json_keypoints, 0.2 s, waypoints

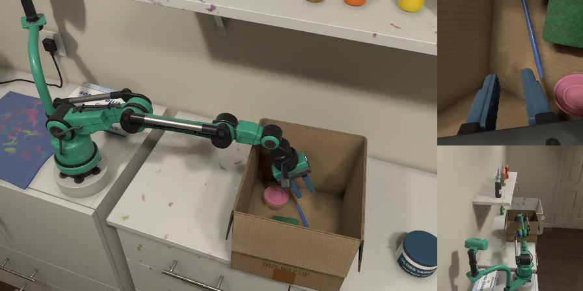R 457 -357 115, 41 -30 -86, -83 28 -49, 22. Camera 24 -816 867, 30 64 -71, 91 -42 0
{"arm": {"points": [407.8, -321.6, 218.2, 473.8, -362.9, 124.6, 439.4, -351.4, 104.4]}}

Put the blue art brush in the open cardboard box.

{"arm": {"points": [395.4, -318.7, 265.0, 482.6, -359.8, 182.6, 409.8, -359.4, 145.8]}}
